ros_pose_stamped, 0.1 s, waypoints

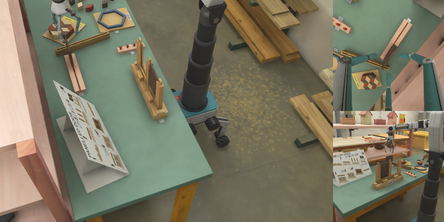R 699 -161 218, 0 0 -100, 100 4 0, 78, tips 0 -46 199, 39 23 199, -39 23 200. Base. Camera 785 1196 1374, -26 -53 -80, -93 37 6
pose: {position: {x: 0.6986, y: -0.1614, z: 0.2181}, orientation: {x: -0.692, y: -0.722, z: -0.001, w: 0.001}}
gripper: {position: 0.0781}
thumb: {thumb_x: 0.0000, thumb_y: -0.0457, thumb_z: 0.1990}
index: {index_x: 0.0390, index_y: 0.0225, index_z: 0.1992}
middle: {middle_x: -0.0393, middle_y: 0.0229, middle_z: 0.1997}
base: {forward: 0.0000, left: 0.0000, turn_left: 0.000}

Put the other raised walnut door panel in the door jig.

pose: {position: {x: 0.7046, y: -0.1654, z: 0.1995}, orientation: {x: -0.704, y: -0.710, z: -0.002, w: -0.002}}
gripper: {position: 0.0787}
thumb: {thumb_x: 0.0000, thumb_y: -0.0455, thumb_z: 0.1990}
index: {index_x: 0.0393, index_y: 0.0230, index_z: 0.2001}
middle: {middle_x: -0.0391, middle_y: 0.0227, middle_z: 0.1997}
base: {forward: 0.0001, left: -0.0004, turn_left: 0.000}
